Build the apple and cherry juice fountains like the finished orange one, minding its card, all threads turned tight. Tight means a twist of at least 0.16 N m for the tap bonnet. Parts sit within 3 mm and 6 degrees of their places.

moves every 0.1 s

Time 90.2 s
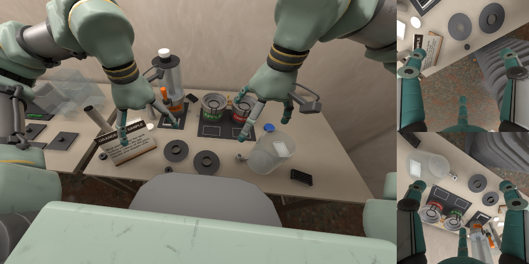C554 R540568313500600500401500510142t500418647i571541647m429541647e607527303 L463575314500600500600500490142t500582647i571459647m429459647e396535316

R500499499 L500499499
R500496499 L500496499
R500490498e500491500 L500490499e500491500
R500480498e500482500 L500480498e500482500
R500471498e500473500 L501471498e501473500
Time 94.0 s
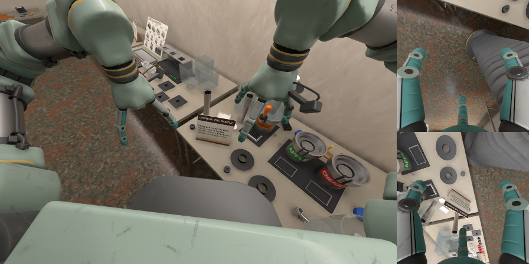C554 R540567313500600500400500510142t500418647i571541647m429541647e607527304 L463574315500600500600500490142t500582647i571459647m429459647e396535316

B500500508
B501498508
B502496518
B503493530
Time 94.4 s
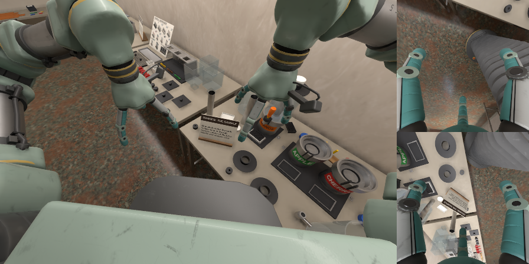C554 R540567313500600500400500510142t500418647i571541647m429541647e607527303 L463574315500600500600500490142t500582647i571459647m429459647e396535316

R501499498 B504490542
B505488552
B506486561
B507485568
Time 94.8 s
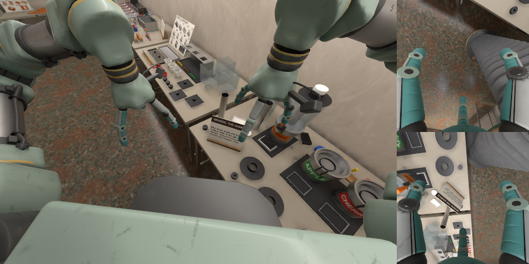C554 R540567313500600500400500510142t500418647i571541647m429541647e607527303 L463574315500600500600500490142t500582647i571459647m429459647e396535316

B508483574
B509482579
B509482581
B509482582
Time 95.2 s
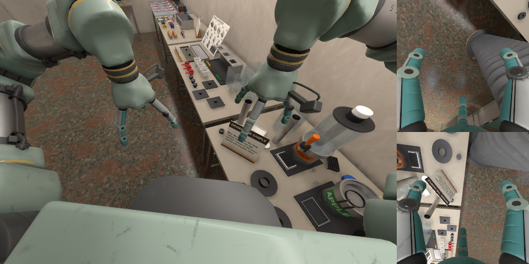C554 R540568313500600500400500510142t500418647i571541647m429541647e607527303 L463574315500600500600500490142t500582647i571459647m429459647e396535316

B509482580
B509483577
B508484571
B507486565
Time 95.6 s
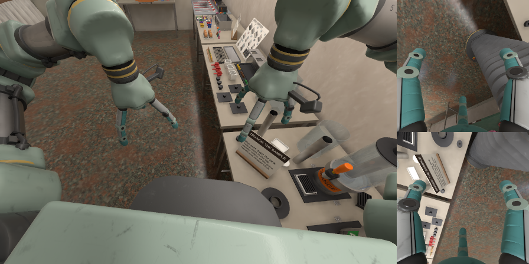C554 R540568313500600500400500510142t500418647i571541647m429541647e607527303 L463574314500600500600500490142t500582647i571459647m429459647e396535316

B506487557
B505489548
B504492537
B502495525
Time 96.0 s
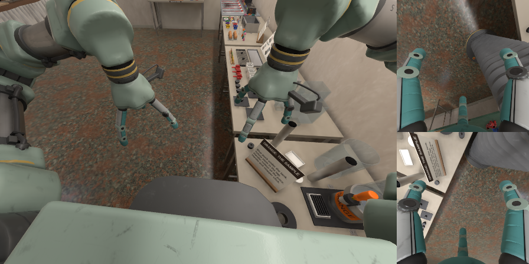C554 R540568313500600500400500510142t500418647i571541647m429541647e607527303 L463574314500600500600500490142t500582647i571459647m429459647e396535316

B501497512
hold
hold
hold
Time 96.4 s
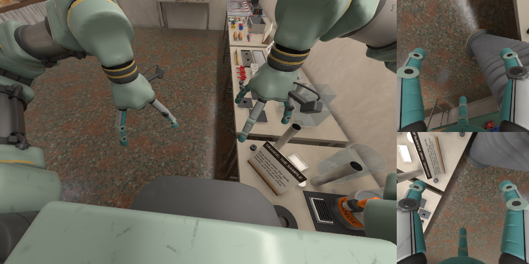C554 R540567313500600500400500510142t500418647i571541647m429541647e607527303 L463574314500600500600500490142t500582647i571459647m429459647e396535316

hold
R513500492t500505500i496498500m504498500
R527500485500501500500t500512500i490494500m510494500
R543501476500502500500t500511500i490494500m510494500
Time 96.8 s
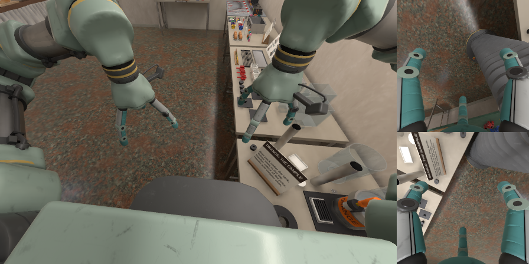C554 R544568311500600500401500510136t500424647i566538647m434538647e611527301 L463574314500600500600500490142t500582647i571459647m429459647e396535316

R552501471500503500500t500509499i491495499m509495499
R558501468500504500500t500506500i491495500m509495500
R559501467500504500500t500505500i490494500m510494500
R559501468500504500500t500506500i490494500m510494500
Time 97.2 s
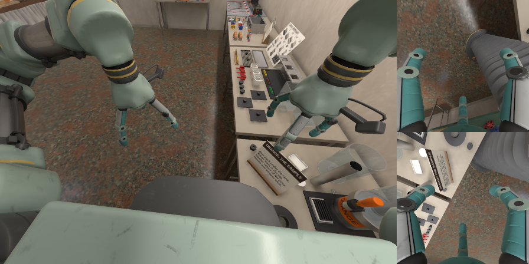C554 R562568302500600500401500514110t500435647i554531647m446531647e627530285 L463574314500600500600500490142t500582647i571459647m429459647e396535316

R558502468500505500500t500507500i492495500m509495500
R558502468500505499500t500508500i496498500m504498500
R558502468500505499500t500508500i497499500m503499500
R558501468499505499500t500501500i494497499m506497499
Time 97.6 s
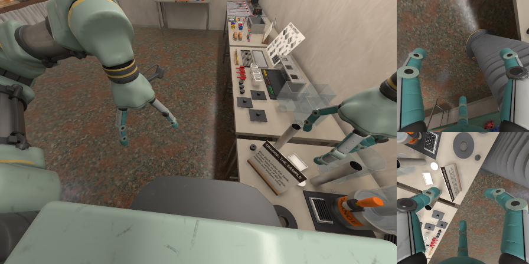C554 R582569292499600500402499520092t500444647i546527647m454527647e640534260 L463574315500600500600500490142t500582647i571459647m429459647e396535316

R558501468500506500500t500515499i475485495m525485495
R557501468500506500500t500503500i501500500m499500500
R556501469500506499500i507504501
R547501474500505499500
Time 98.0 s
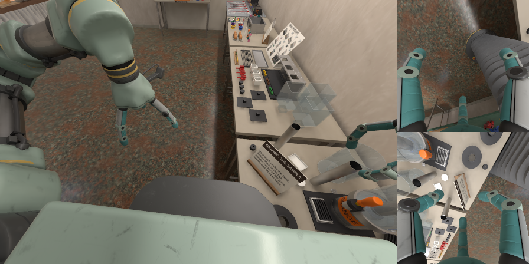C554 R602570281499600500404499526078t500450647i540523646m460523646e646541235 L463574315500600500600500490142t500582647i571459647m429459647e395535316

R537501479499504499500
R529501483500503499500
R527500485500503499500
R534500481500504499500
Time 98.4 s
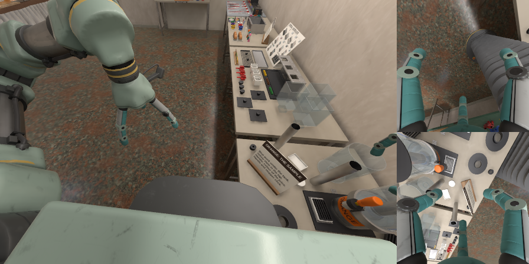C554 R614571275499600500405499531087t500448647i545526647m455526647e646547223 L463574315500600500600500490142t500582647i571459647m429459647e395535316

R545501475500505500500
R554501469500507499500e488490443 Le500500500
R557500467500507499500e484482443
R550500471500506499500e485480455
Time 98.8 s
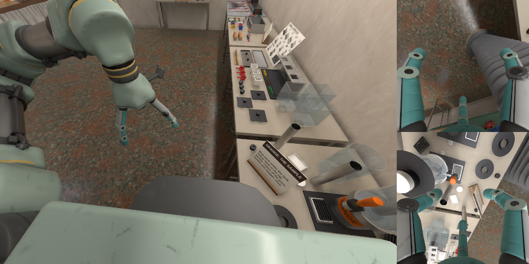C554 R631572266499600500407499537088t500448647i545526647m455526647e642545205 L463574315500600500600500490142t500582647i571459647m429459647e395535316

R541500477500505499500e487481468
R526499486e491485480
R513499493e496492492
Re499498498
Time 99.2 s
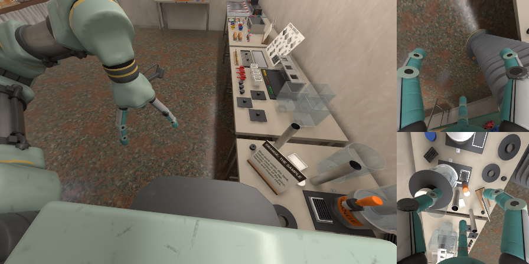C554 R642572261499600500409499541088t500448647i545526647m455526647e639540196 L463574315500600500600500490142t500582647i571459647m429459647e395535317

hold
hold
hold
hold
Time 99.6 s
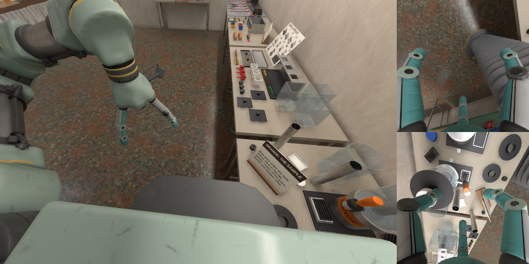C554 R643572260500600500409500541088t500448647i545526647m455526647e639540195 L463574315500600500600500490142t500582647i571459647m429459647e395535316

hold
R497498499
R497497498
R497497498
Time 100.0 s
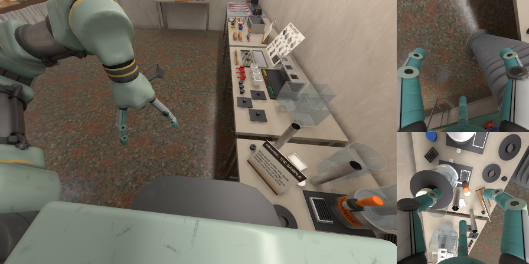C554 R642572260500600500409500541088t500448647i545526647m455526647e639540195 L463574315500600500600500490142t500582647i571459647m429459647e395535316

R498498498
hold
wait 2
Re498490498
Re495480495
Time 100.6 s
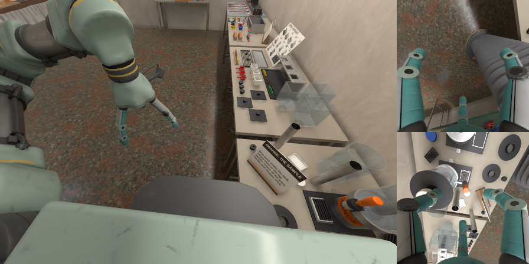C554 R642572260500600500409500541088t500448647i545526647m455526647e638539195 L463574315500600500600500490142t500582647i571459647m429459647e395535316

Re492471493
Re491470493
Re490468494
Re488465495
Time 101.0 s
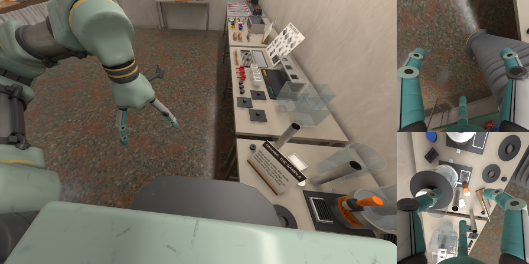C554 R642572260500600500409500541088t500448647i545526647m455526647e635529192 L463574315500600500600500490142t500582647i571459647m429459647e395535316

Re486461496
Re484459498
Re483457501
Re481455504
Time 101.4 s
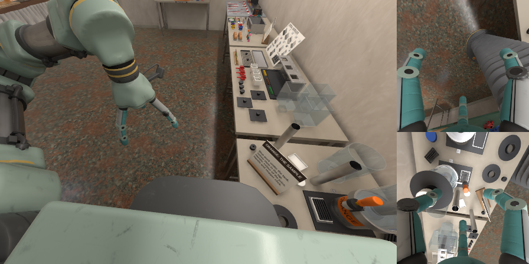C554 R642572260500600500409500541088t500448647i545526647m455526647e630516191 L463574315500600500600500490142t500582647i571459647m429459647e395535316

Re480455507
Re478454511
Re477454515
Re476454519
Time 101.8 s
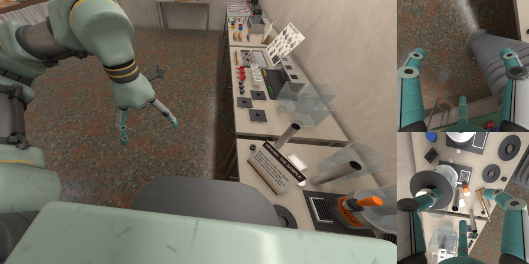C554 R642572260500600500409500541088t500448647i545526647m455526647e622500194 L463574315500600500600500490142t500582647i571459647m429459647e396535317

Re475456523
Re475458526
Re480469522
hold
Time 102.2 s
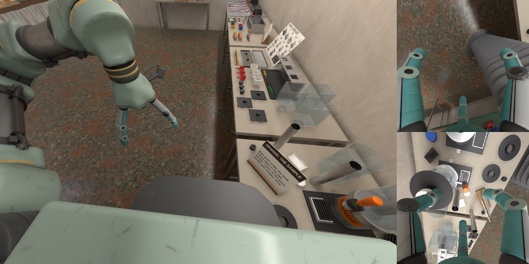C554 R642572260500600500409500541088t500448647i545526647m455526647e614486201 L463574315500600500600500490142t500582647i571459647m429459647e396535316

hold
hold
hold
R513500491500501500500e508511493
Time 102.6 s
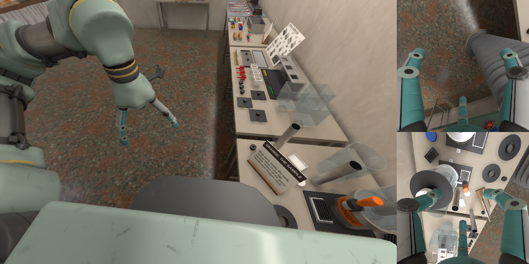C554 R642572260500600500409500541088t500448647i545526647m455526647e613484202 L463574315500600500600500490142t500582647i571459647m429459647e396535316

R528500483500502500500e515522486
R545501475500503500500e520528483
R555502470500504500500e518525489
R561502467500505500500
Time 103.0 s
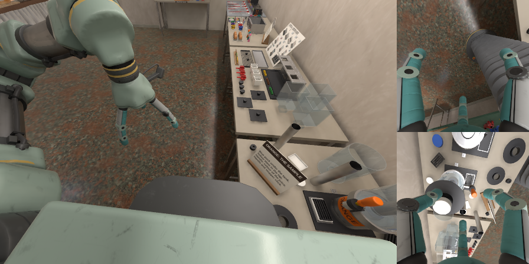C554 R655572254500600500410499544088t500448647i545526647m455526647e618492197 L463574315500600500600500490142t500582647i571459647m429459647e396535316

R562502466500506500500
R562502466500506499500
R560506466499507499500
R551521471499507499500
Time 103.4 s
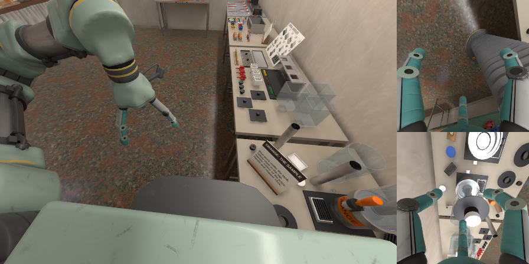C554 R677574243499600501413499550088t500448647i545526647m455526647e624498199 L463574315500600500600500490142t500582647i571459647m429459647e395535316

R541540476499507499500
R529556483500507499500
R519564488500508499500
R512567492500508499500
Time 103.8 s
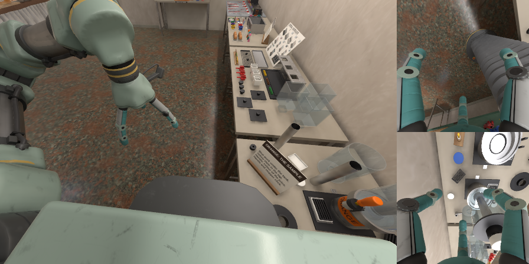C554 R689590236499600500418499558088t500448647i545526647m455526647e631510201 L463574315500600500600500490142t500582647i571459647m429459647e395535316

R508568495500508499500
R505569496500507499500
R504569497500507499500
R503570497500506499500
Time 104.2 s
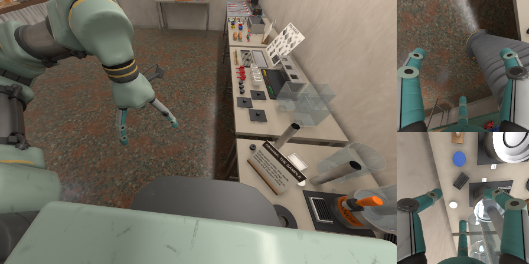C554 R692614234500600500424499565088t500448647i545526647m455526647e638522203 L463574315500600500600500490142t500582647i571459647m429459647e395535316

R502569498500506499500
R501568498500506499500
R500566499500505500500
R499558499499504500500
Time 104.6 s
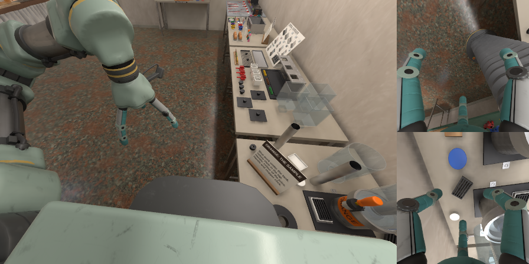C554 R692636234500600501428499569088t500448647i545526647m455526647e643536209 L463574315500600500600500490142t500582647i571459647m429459647e395535316

R499546499
R499528499
R499513499
hold
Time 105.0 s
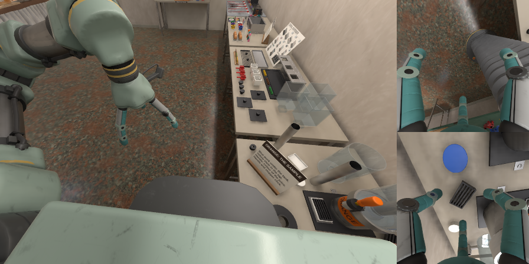C554 R692651234499600500430500571088t500448647i545526647m455526647e644544215 L463574315500600500600500490142t500582647i571459647m429459647e395535316

hold
hold
hold
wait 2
R499508509501501500500
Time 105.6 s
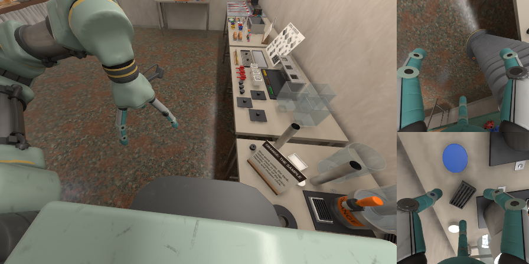C554 R693652234500600500430500571088t500448647i545526647m455526647e645544215 L463574315500600500600500490142t500582647i571459647m429459647e395535316

R498518517501502499500
R498531520
R499539514500502499500
R499538507
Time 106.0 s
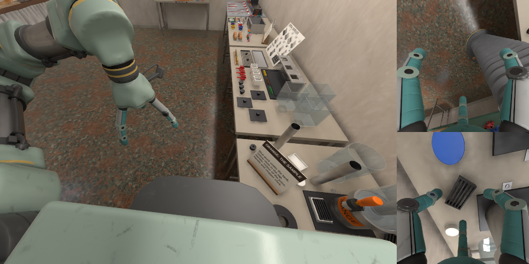C554 R692659239500600500431500572088t500448647i545526647m455526647e646552222 L463574315500600500600500490142t500582647i571459647m429459647e395535316

R499531502500501500500
R499518500
hold
hold
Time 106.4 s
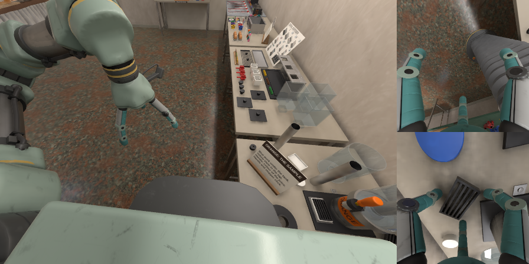C554 R692669240500600500432500573088t500448647i545526647m455526647e645559227 L463574315500600500600500490142t500582647i571459647m429459647e395535316

hold
hold
R499499499
hold
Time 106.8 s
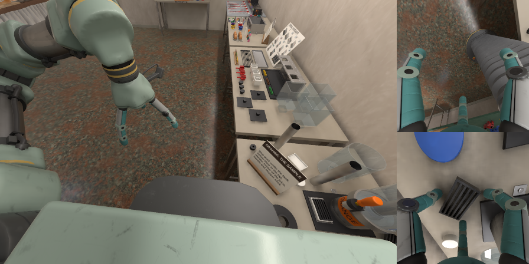C554 R692669240500600500432500573088t500448647i545526647m455526647e646559227 L463574315500600500600500490142t500582647i571459647m429459647e395535316

hold
hold
Rt500504500i496498500m504498500
Rt500512500i490494500m510494500
Rt500512500i490494500m510494500
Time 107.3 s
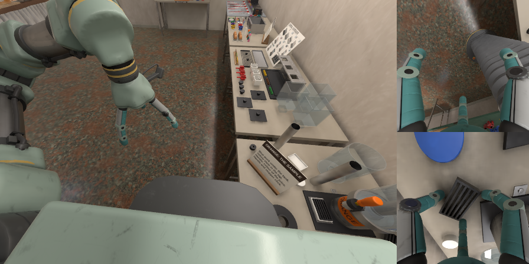C554 R692669240500600500432500573074t500456647i539523647m461523647e646559227 L463574315500600500600500490142t500582647i571459647m429459647e395535316

Rt500501500i498499500m502499500
Rt500506499i492495499m508495499
Rt500512497i486492496m514492496
R499497499t500516497i482489495m518489495
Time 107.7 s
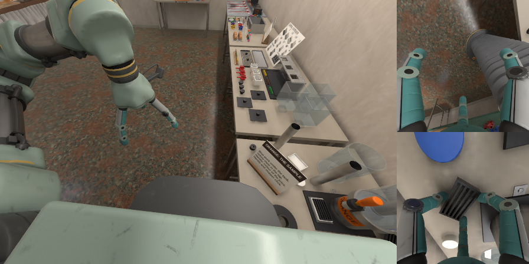C554 R692669240500600500432500573058t500459646i530519645m470519645e646559227 L463574315500600500600500490142t500582647i571459647m429459647e395535316

R499488499t500514497i487491496m513491496
R499477499t500518496i491490497m509490497
R499461499500499500500t500513497i500492499m500492499
R498449500500497500500t500510498i504493501m496493501
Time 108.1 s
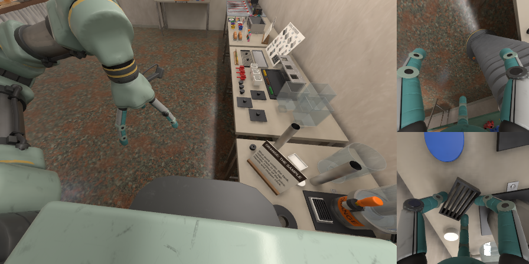C554 R692661240500600500431500573053t500459647i525519645m475519644e646554224 L463574315500600500600500490142t500582647i571459647m429459647e395535316

R498438500500496500500t500508498i506494501m494495501
R498432501500495500500t500507499i506496501m494496501e493462466
R499429502500495500500t500506499i506497501m494497501
R499429504501494500500i506498501m495498501
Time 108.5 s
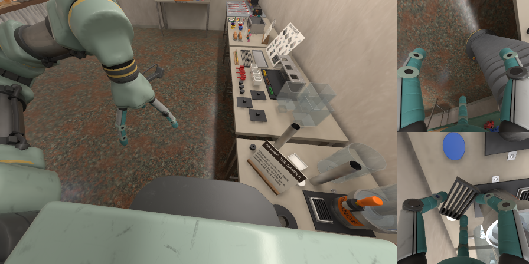C554 R692639241500600500427500569058t500458647i529519646m471519646e644540212 L463574315500600500600500490142t500582647i571459647m429459647e395535316

R498429505500494500500t500508499i503496500m497496500
R498430506500493500500t500510498i495495498m505495498
R497430508500493500500t500511498i493494498m507494498
R497430510500492500500m506495498e491473493
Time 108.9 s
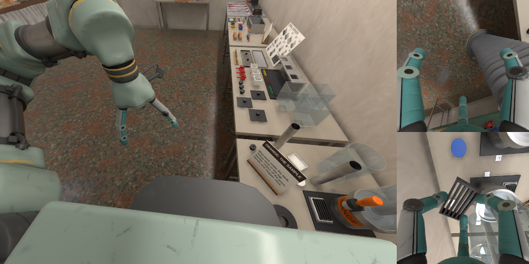C554 R692618243501600500423500563057t500459647i529519646m472519646e640528206 L463574315500600500600500490142t500582647i571459647m429459647e395535316

R496430513500492501500t500510498i496495499m504495499
R496431516500492501500t500508498i498496499m502495499
R496433520501492501500t500507499i500496500m500496500
R495435525501492500500t500506499i501497500m499497500
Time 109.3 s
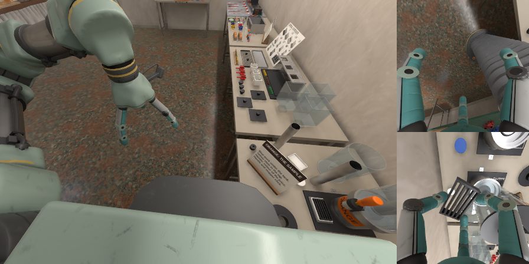C554 R691592250500600500416500555057t500459647i529520646m471520646e637519206 L463574315500600500600500490142t500582647i571459647m429459647e395535316

R494438531501491500500m499497500
R493443538500491500500t500505499
R492452547500491500500t500506499
R491462555500491500500i499496499m500496499
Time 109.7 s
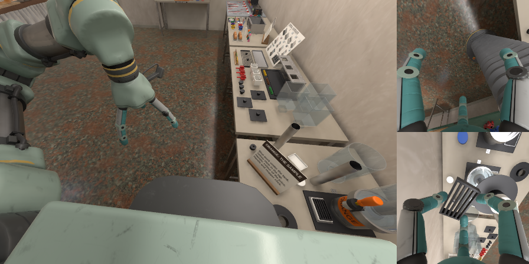C554 R689574264500600500411500546058t500459647i529520646m471520646e636511215 L463574315500600500600500490142t500582647i571459647m429459647e395535316

R490477561501491500500t500507499i498496499m501495499
R488489564501491500500
R484498565501491500500t500508498i498496499m502496499
R478502564501491500500m503496499
